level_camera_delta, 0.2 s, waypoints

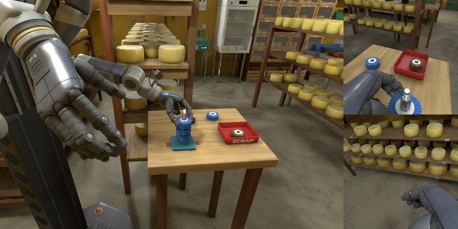R -81 152 270, 63 73 28, 16 24 -96, 96, tips 15 -12 123, 21 106 124, 4 106 125, -13 107 122, -28 104 102. L 49 377 642, 42 78 -46, -73 -1 -68, 49, tips 15 -16 124, 24 -80 125, 6 -80 125, -10 -42 56, -22 -42 51. Base. Camera 485, 1 48 88, 100 -2 0

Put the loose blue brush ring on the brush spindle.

R500500500500500500500 L500500500500500500496t500500500i500499500r500500500l501501501 B500500500
